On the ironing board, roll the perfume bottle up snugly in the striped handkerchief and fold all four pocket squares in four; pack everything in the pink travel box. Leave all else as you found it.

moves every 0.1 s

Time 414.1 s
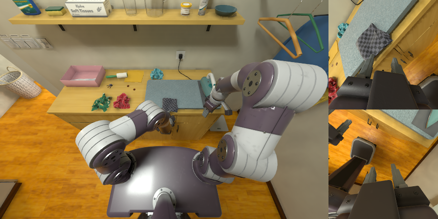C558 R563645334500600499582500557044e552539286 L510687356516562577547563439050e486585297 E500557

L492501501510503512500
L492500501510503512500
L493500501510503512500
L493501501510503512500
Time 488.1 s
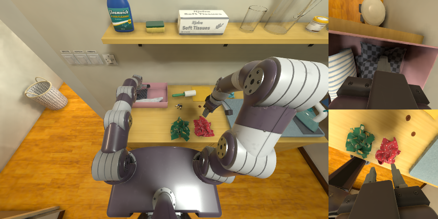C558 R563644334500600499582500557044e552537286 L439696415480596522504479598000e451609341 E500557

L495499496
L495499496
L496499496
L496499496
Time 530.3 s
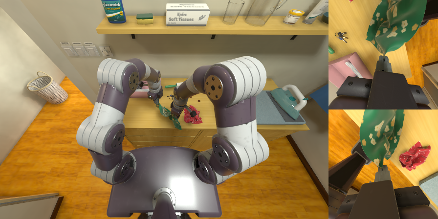C558 R519652333500600500552500585002e534541292 L485653361501600501448501415002e467552309 E500557

R505478504500486499500 L488477486500486500500
R504479504500486500500 L490478484500486500500
R504479504500486500500 L490479482499486500500
R504479505500487500500 L491479481499486500500
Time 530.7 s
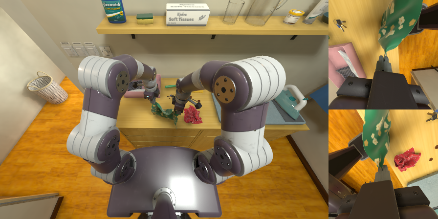C558 R521643335499600500533500594002e537538287 L480644354501600501466501406002e463545300 E500557

R504480505500487499500 L491480480499486501500
R503480506500486499500 L491480480499486501500
R502481507500486500500 L491480479499486500500
R501481507500486500500 L492481477499486500500
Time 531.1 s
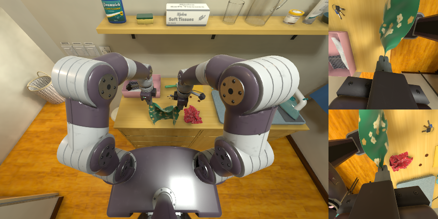C558 R522635338500600500513500599002e539536285 L476635346500600501487501401002e460540290 E500557

R501483506500487500500 L493483477500487500500
R501489503500492500500 L496489485500492500500
L499495494499497500500
hold
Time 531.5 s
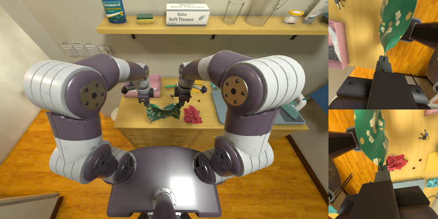C558 R522630340500600500501500600002e539536285 L475631340500600501499501400002e458537284 E500557

hold
hold
hold
R499499498
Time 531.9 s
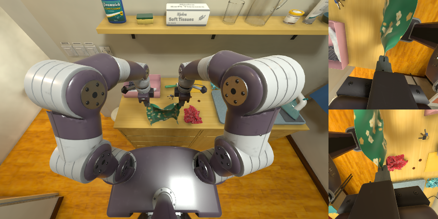C558 R522630340500600500501500600002e539536284 L475631340500600500499500400002e458537284 E500557

hold
hold
hold
hold
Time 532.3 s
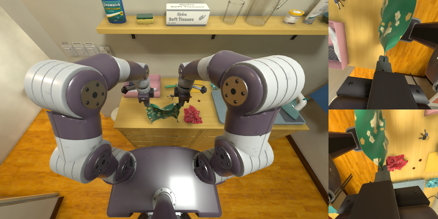C558 R522630340500600500501500600002e539536284 L475631340500600500499500400002e458537284 E500557

hold
hold
hold
hold
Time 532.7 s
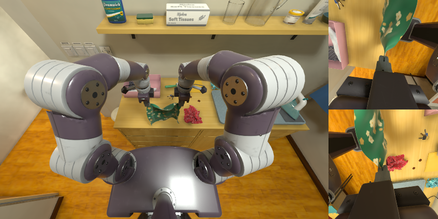C558 R522630340500600500501500600002e539536284 L475631340500600500499500400002e458537284 E500557

hold
hold
hold
hold
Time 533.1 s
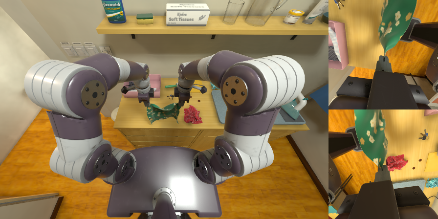C558 R522630340500600500501500600002e539536284 L475631340500600500499500400002e458537284 E500557

hold
hold
hold
hold
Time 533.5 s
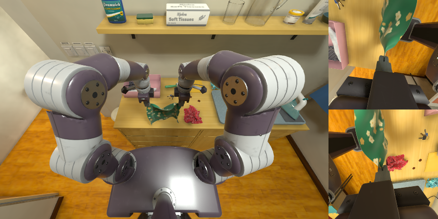C558 R522630340500600500501500600002e539536284 L475631340500600500499500400002e458537284 E500557

hold
hold
R502499496 L498498497
R505498494 L495497495
R506497493 L494496493
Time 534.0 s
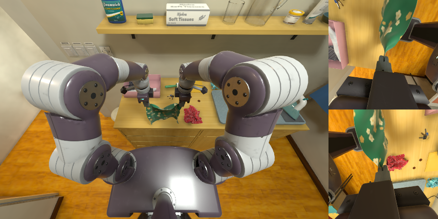C558 R523630339500600500501500600002e540535283 L474630340500600500499500400002e457537282 E500557

R505497493 L495496493
R505497493500499499500 L495497493
R505497494 L495497494
R503498496 L496498496
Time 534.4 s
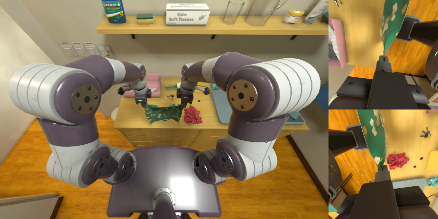C558 R525629337500600500500500600002e541535281 L471629337501600501499501400002e456536280 E500557

hold
hold
hold
hold
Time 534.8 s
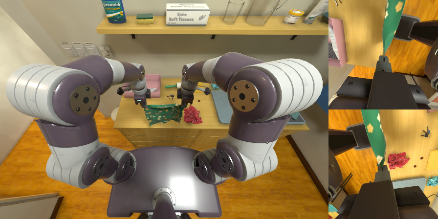C558 R525629337500600500500500600002e541535280 L471629337500600500499500400002e456536280 E500557

hold
hold
B500497500
B500491500
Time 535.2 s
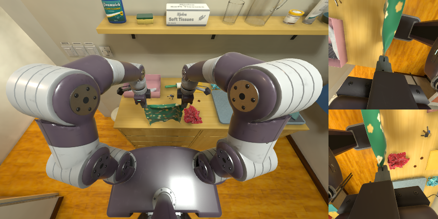C558 R526629337500600500500500600002e541535280 L471629337500600500499500400002e456536280 E500557

R502500499 B500483500
L504499499500500501500 B500476500
B500469500
B500463500
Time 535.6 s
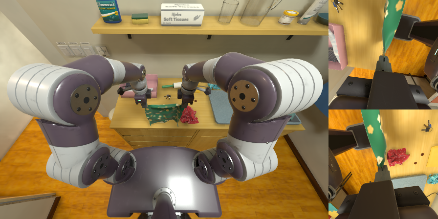C558 R526629337500600500500500600002e542535280 L472629337500600500499500400002e457536280 E500557

R501499499 B500456500
B500450500
B500445500
B500441500
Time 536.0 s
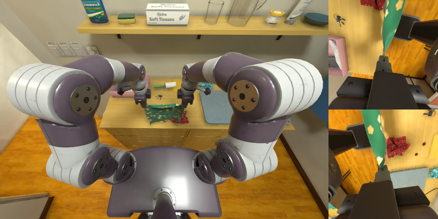C558 R526629337501600500500500600002e542535280 L471629337500600500499500400002e457536280 E500557

B499437500
B499433500
B500431500
B500429500
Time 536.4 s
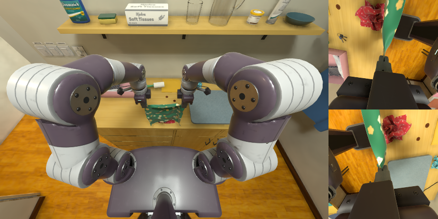C558 R526629337500600500500500600002e541535281 L471629337500600500499500400002e456536280 E500557

L500499500 B500427500
B500427500
B500426500
B500428500
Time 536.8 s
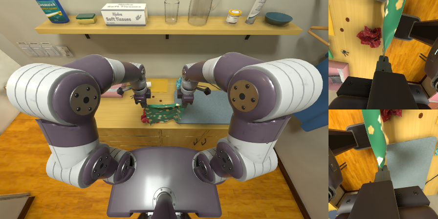C558 R525629337500600500500500600002e541535280 L471629337500600500499500400002e456536280 E500557

B500429500
B500432500
B500435500
B500440500
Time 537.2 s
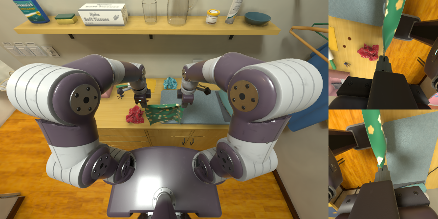C558 R525629337500600500500500600002e540535280 L471629337500600500499500400002e455536280 E500557

B499444500
B499449500
B500454500
B500460500
